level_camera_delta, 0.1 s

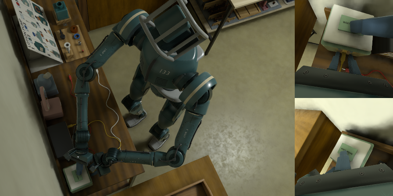R -169 1695 269, -8 72 -69, -87 29 40, 0. L -111 1758 287, -51 83 -22, -41 -1 91, 27. Base. Camera 1811, 9 92 37, 99 -10 0

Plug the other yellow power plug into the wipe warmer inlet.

R499517500502500500501 L501503499500500499500 B500500500
